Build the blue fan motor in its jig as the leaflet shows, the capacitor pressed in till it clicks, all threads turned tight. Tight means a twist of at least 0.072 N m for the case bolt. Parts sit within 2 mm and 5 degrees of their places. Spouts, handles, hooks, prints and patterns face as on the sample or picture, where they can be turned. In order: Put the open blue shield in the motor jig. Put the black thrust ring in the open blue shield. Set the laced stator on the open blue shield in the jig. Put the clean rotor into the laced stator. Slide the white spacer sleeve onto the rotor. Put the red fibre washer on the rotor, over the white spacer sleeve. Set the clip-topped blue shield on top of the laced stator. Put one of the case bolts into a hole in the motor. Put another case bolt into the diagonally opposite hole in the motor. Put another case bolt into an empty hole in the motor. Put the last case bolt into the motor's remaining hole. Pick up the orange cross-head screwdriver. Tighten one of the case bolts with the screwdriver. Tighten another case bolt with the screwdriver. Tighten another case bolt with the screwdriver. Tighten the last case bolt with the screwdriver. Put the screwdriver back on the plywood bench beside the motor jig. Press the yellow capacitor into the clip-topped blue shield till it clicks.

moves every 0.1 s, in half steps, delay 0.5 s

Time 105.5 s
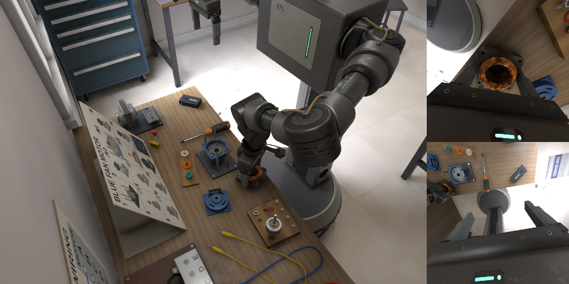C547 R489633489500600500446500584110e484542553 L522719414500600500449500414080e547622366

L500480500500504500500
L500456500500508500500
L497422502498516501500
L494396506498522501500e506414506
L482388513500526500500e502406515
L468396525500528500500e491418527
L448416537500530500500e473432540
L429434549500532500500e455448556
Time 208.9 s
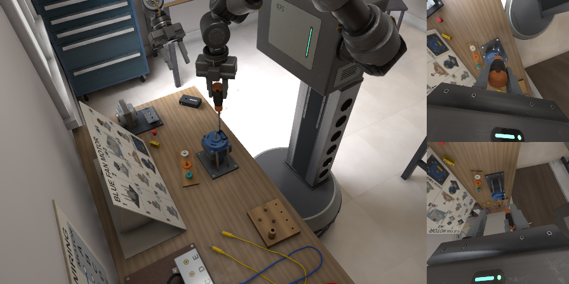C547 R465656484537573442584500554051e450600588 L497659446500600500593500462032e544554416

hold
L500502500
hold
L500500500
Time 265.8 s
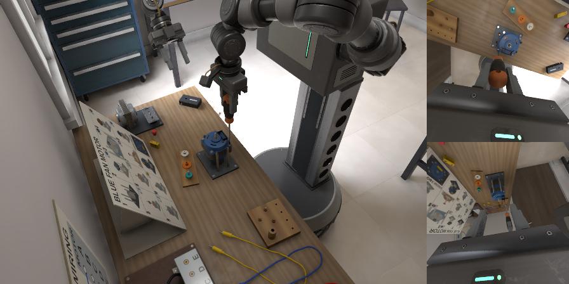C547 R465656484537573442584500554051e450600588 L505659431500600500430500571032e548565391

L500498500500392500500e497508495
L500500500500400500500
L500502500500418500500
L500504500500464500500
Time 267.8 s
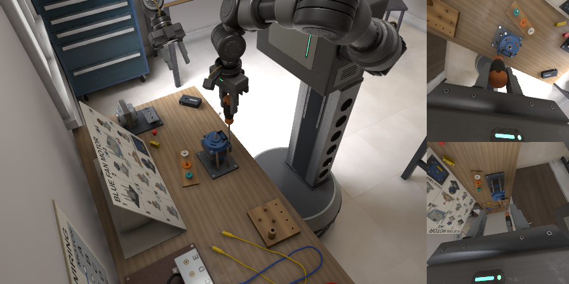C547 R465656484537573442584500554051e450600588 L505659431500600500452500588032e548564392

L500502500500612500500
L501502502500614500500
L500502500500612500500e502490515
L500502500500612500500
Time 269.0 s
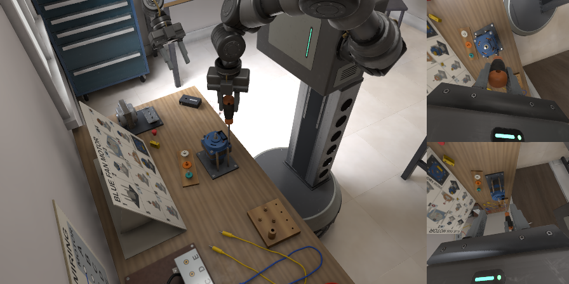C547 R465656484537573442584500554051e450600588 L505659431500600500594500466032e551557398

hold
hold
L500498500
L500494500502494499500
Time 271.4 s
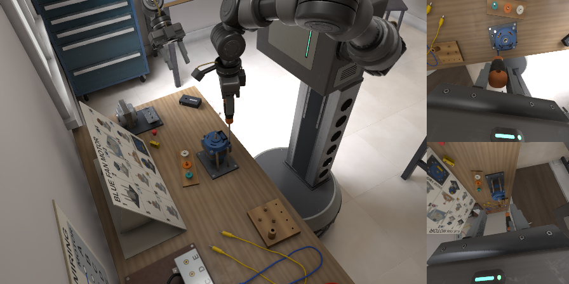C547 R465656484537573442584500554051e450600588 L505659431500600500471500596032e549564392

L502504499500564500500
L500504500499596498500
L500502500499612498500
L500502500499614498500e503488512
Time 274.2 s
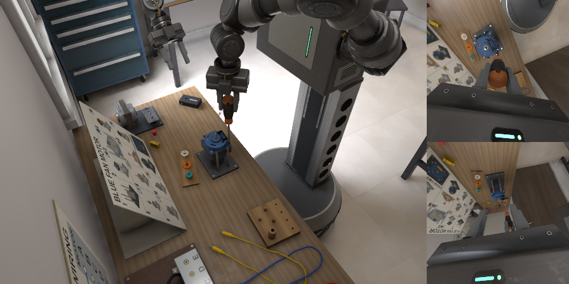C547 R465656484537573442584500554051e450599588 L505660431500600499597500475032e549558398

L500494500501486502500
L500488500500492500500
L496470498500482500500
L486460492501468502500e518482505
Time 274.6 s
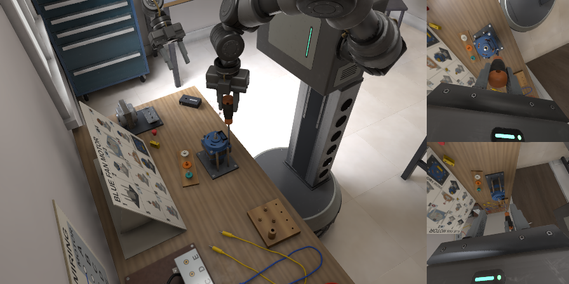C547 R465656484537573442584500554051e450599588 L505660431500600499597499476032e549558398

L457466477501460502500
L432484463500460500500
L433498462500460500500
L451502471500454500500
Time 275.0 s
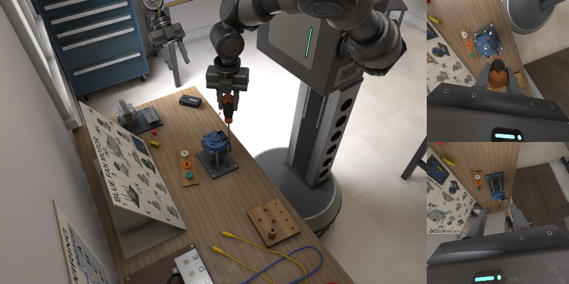C547 R465656484537573442584500554051e450600588 L505657431500600499599500486032e550557398

L477500486498430501500
L495500496498406501500
L503502501499394503500
L502502499501388502500e495516484
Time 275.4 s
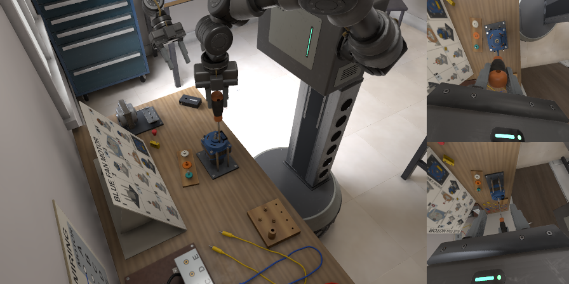C547 R465656484537573442584500554051e450599588 L494653425500600500599500514032e548559400

L500504500500388500500
L498502501500388500500
L501502502498388501500
L503500501498388501500
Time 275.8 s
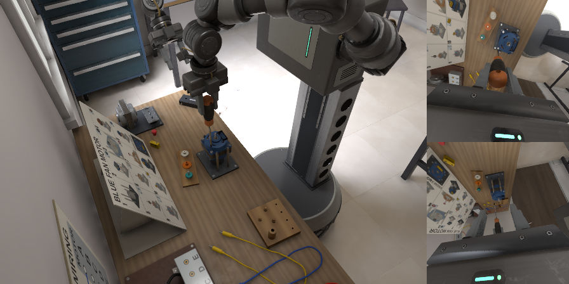C547 R465656484537573442584500554051e450599588 L491653423500600499573501568032e545563397

L503502501501388502500e494518487
L500502500501390502500
L500504500500388500500e499504498
L500502500500388500500e499500503
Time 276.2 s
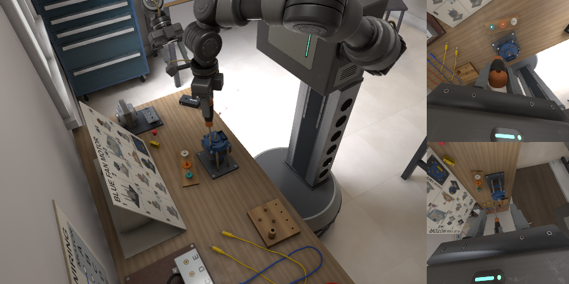C547 R465656484537573442584500554051e450599588 L491654423500600499502501600032e544566394

L501502502500388500500e500502500
L501502502500388500500e501498502
L500502500500388500500
L500500500498388501500e500500500
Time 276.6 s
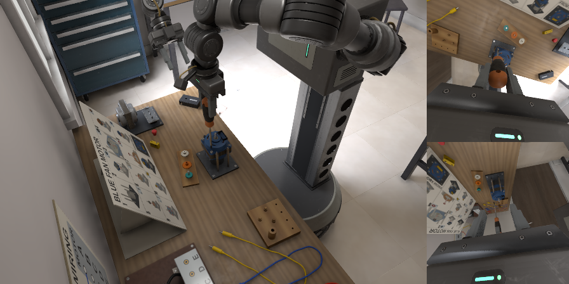C547 R465656484537573442584500554051e450600588 L491655423500600500430500571032e543570392

L500502500498388501500e500498500
L501502502500388500500
L501502502501388502500e499504498
L500502500501386502500e503498501
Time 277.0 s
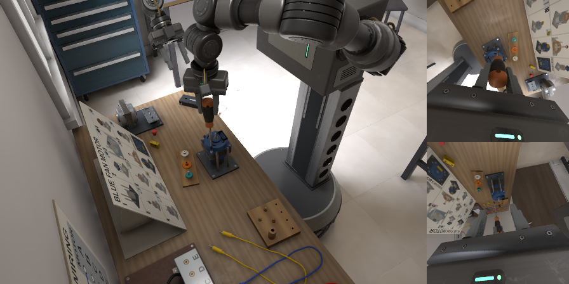C547 R465656484537573442584500554051e450600588 L491655423500600500400500499032e543570392

L502502499500388500500
L500502500500396500500
L500502500500432500500
L500500500500472500500
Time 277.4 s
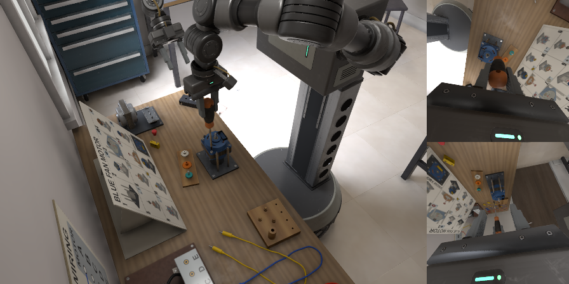C547 R465656484537573442584500554051e450600588 L491656424500600499431500428032e542571392

hold
hold
L501502502
L499506503
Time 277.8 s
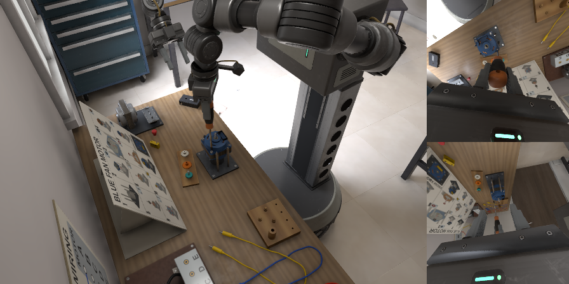C547 R465656484537573442584500554051e450600588 L491656424500600499492499400032e541573391

L498508501
L500508500
L502506499
L503504501500502500500
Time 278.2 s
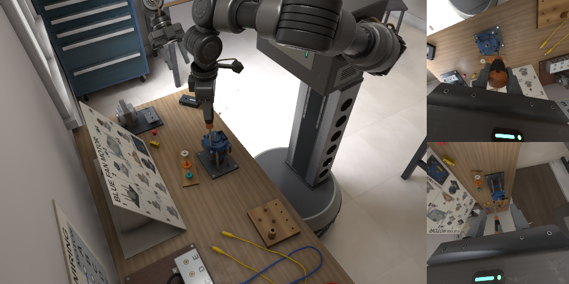C547 R465656484537573442584500554051e450600588 L491656424500600499495499400032e541573391

L501502502500516500500e502494503
L501502502500536500500
L501502502500566500500
L500502500502592499500e505486508
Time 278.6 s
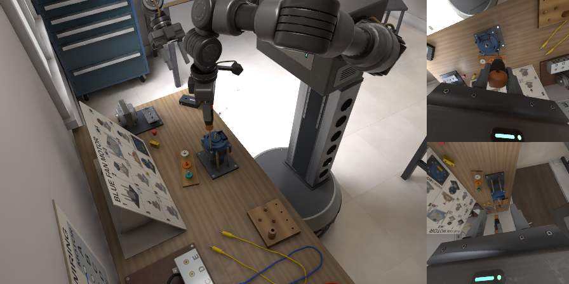C547 R465656484537573442584500554051e450600588 L490658424500600499494499400032e541574391

L500502500502606499500
L500502500502608499500
L501502502500608500500e505482511
L503500501500608500500
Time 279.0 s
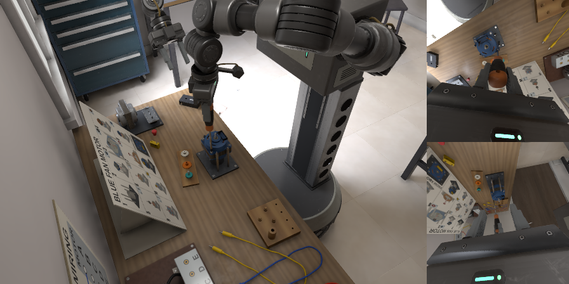C547 R465656484537573442584500554051e450600588 L491659424500600499469499405032e541573391

L502500499500608500500
L500500500501610497500e505482516
L500500500501608497500
L500500500500610500500
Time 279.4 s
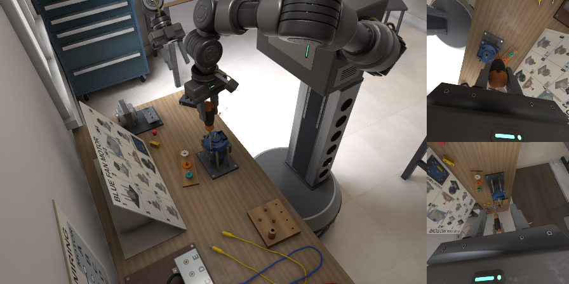C547 R465656484537573442584500554051e450600588 L491659424500600499412500452032e542569394

L502500499500608500500
L502500499500608500500e504480518
L500500500500608500500
L500500500499610498500
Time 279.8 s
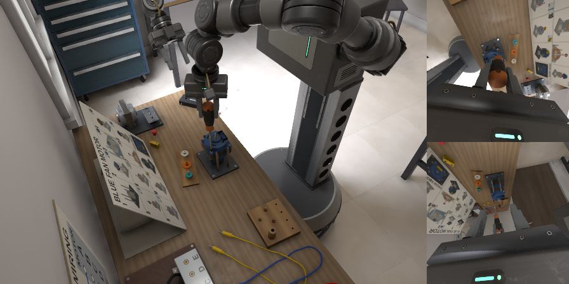C547 R465656484537573442584500554051e450600588 L491659424500600500404500527032e543565397

L500500500499608498500
L500500500499608498500e501494509
L500500500500608500500
L499500498502608499500e501500502
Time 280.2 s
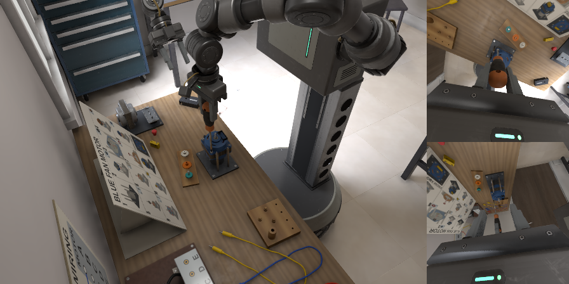C547 R465656484537573442584500554051e450599588 L491659424500600500451500587032e545562400

L499500498502610499500e500502500
L500500500500608500500
L500500500500610500500e499502498
L500500500500608500500
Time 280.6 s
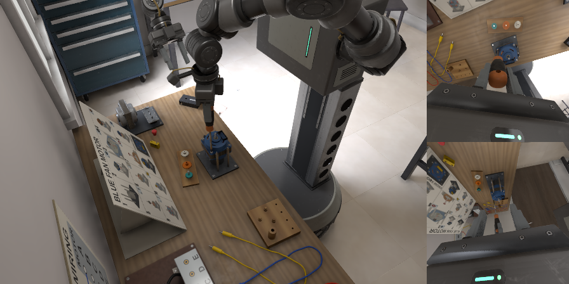C547 R465656484537573442584500554051e450600588 L491659424500600499525501597032e545560402

L500500500500608500500e497504495
L500500500500608500500
L498500501500610500500
L500500500500610500500
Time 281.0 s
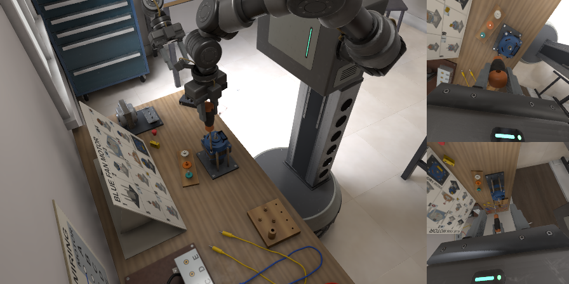C547 R465656484537573442584500554051e450600588 L491659424500600499586500551032e545560402

L499500503500610500500
L499500503500600500500
L500500500500566500500
L500500500500526500500
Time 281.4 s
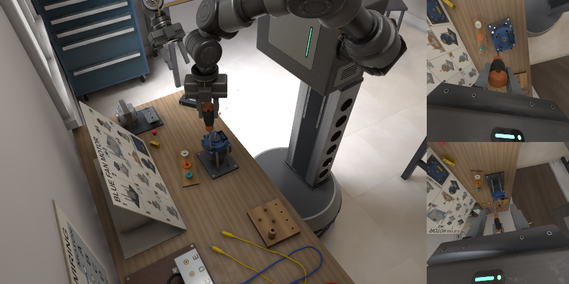C547 R465656484537573442584500554051e450599588 L491659423500600500597500477032e545559403

hold
hold
L500496500
L500494500500496500500
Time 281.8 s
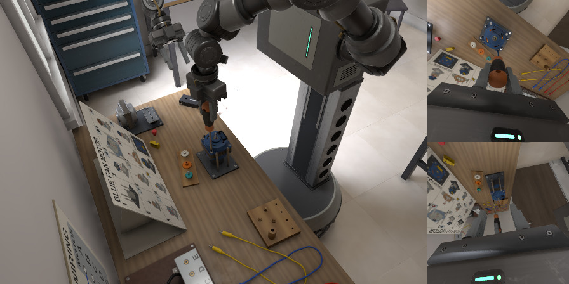C547 R465656484537573442584500554051e450600588 L491659424500600499562499422032e545557407

L500494500501460502500
L502496499501418502500
L502498499500394500500
L501498497500390500500
L500500500500390500500e497514483
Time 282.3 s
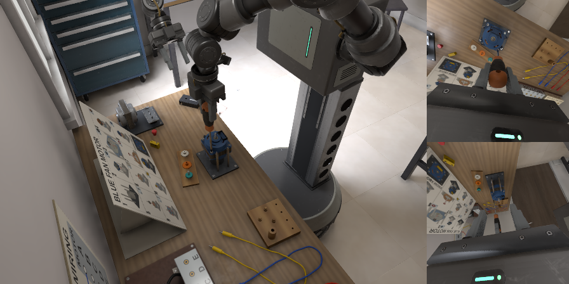C547 R465656484537573442584500554051e450599588 L490659424500600499561499421032e545556407

L500500500501390502500
L501500502499392503500
L502498499498392501500
L502498499500392500500
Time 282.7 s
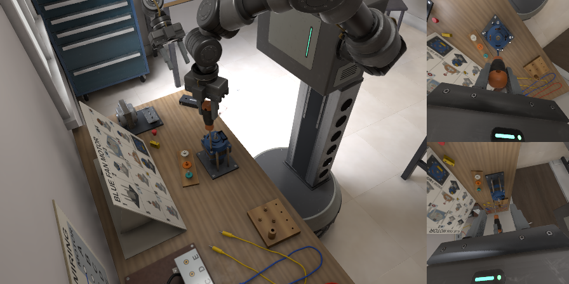C547 R465656484537573442584500554051e450599588 L491658424500600499594500466032e545559403

L500500500500388500500e496516486
L501500502501390502500
L501500502501392502500
L500498500500392500500
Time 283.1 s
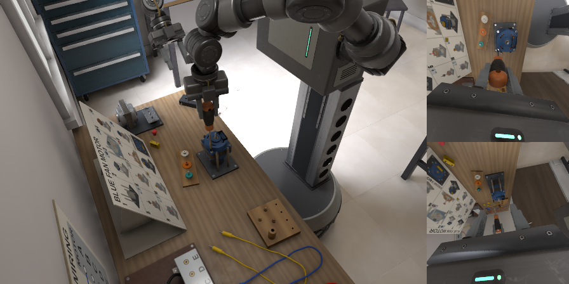C547 R465656484537573442584500554051e450600588 L491658424500600499591501542032e544563399

L502498499500390500500
L500500500500390500500e496514490
L501500502500388500500
L501498502500390500500
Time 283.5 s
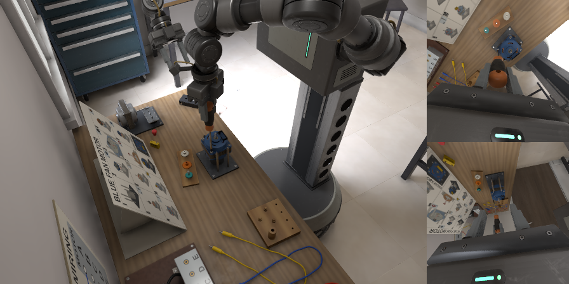C547 R465656484537573442584500554051e450600588 L491658424500600499535501594032e543566395

L502498499498392501500
L500500500500392500500e496510493
L500500500500390500500e499496503
L501500502500390500500
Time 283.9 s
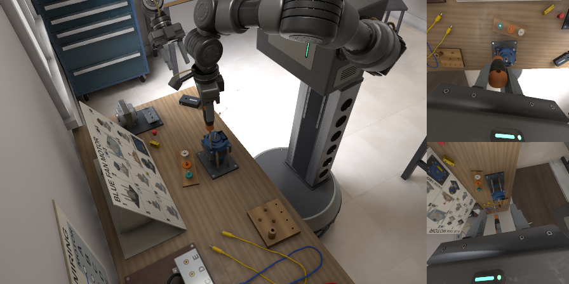C547 R465656484537573442584500554051e450600588 L491658423500600500458500591032e542570393

L501498502498392501500e501496502
L500498500498390501500e502494503
L500498500500390500500
L500500500501400502500
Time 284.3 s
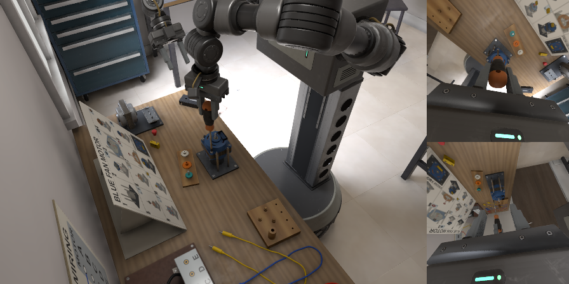C547 R465656484537573442584500554051e450600588 L491658424500600500406500535032e541572391

L500502500501420502500
L502506499500464500500
L502506499500514500500
L501504502500562500500
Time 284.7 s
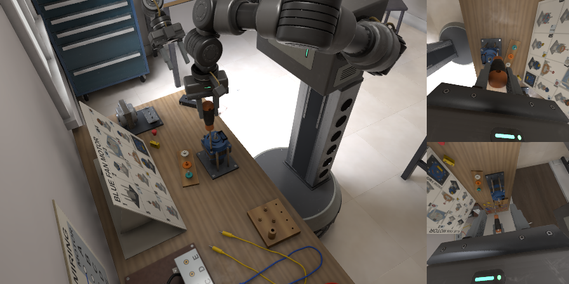C547 R465656484537573442584500554051e450600588 L491658424500600499409500458032e541572392

L500502500499594498500
L500502500499608498500
L500502500502612499500e506482510
L502502499500610500500
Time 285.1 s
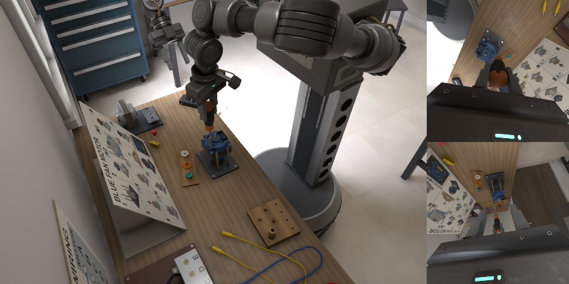C547 R465656484537573442584500554051e450600588 L491659424500600500434500425032e541575390

L502502499500612500500
L500502500499612498500
L500502500499610498500e503482517
L500502500499610498500
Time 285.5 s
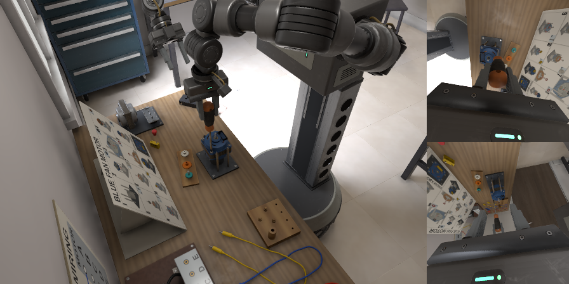C547 R465656484537573442584500554051e450600588 L491659424500600499402500481032e541572392

L502502499500610500500
L500502500500610500500e505482516
L499502498502610499500
L499502498499612498500
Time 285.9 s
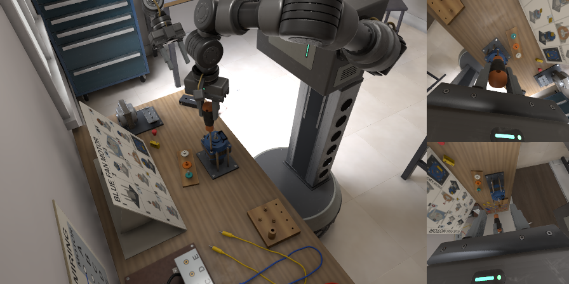C547 R465656484537573442584500554051e450600588 L491659424500600499418500557032e542568394

L500502500499612498500
L500502500500610500500e504480521
L500502500500610500500
L500502500500610500500
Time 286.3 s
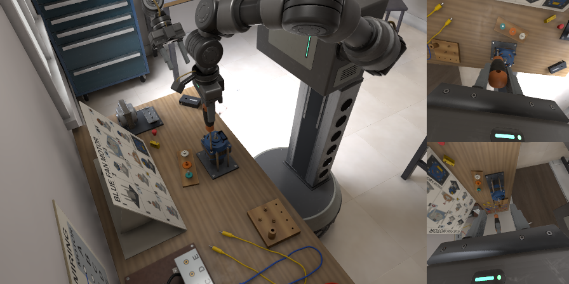C547 R465656484537573442584500554051e450600588 L491659424500600499482501598032e544565397

L500502500500610500500e498498504
L500502500499610498500
L499502498499610498500e499500503
L499502498502610499500e498504497
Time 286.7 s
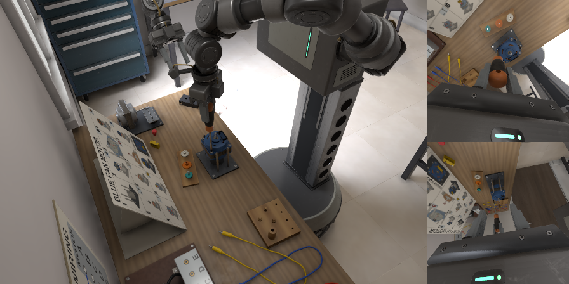C547 R465656484537573442584500554051e450600588 L491659424500600500557500582032e545561401

L500502500502610499500e498504497
L500502500500610500500
L500502500500602500500
L500502500500568500500
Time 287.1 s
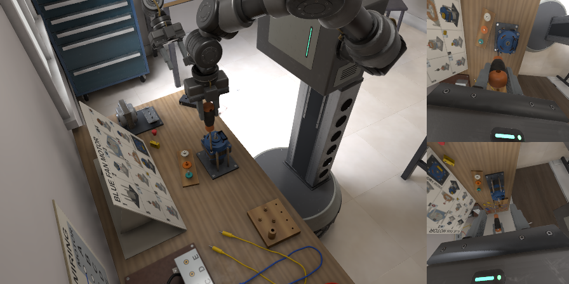C547 R465656484537573442584500554051e450600588 L491659424500600499599500517032e545560402

hold
hold
hold
L500498500500500500500
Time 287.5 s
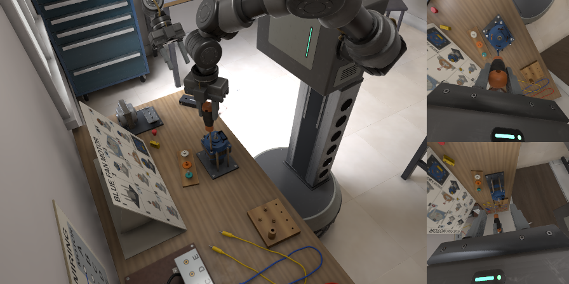C547 R465656484537573442584500554051e450600588 L491659424500600500582500443032e545559403

L500494500500494500500
L500492500500458500500
L500494500500416500500
L500498500500396500500
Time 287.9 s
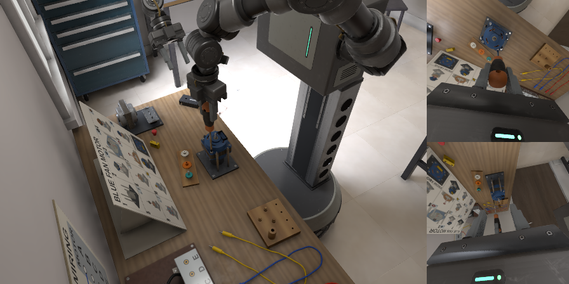C547 R465656484537573442584500554051e450600588 L491659424500600500568500427032e545558404

L500500500501390502500
L500500500499390503500
L502498499498392501500
L500498500500390500500e495514489
L500498500500392500500
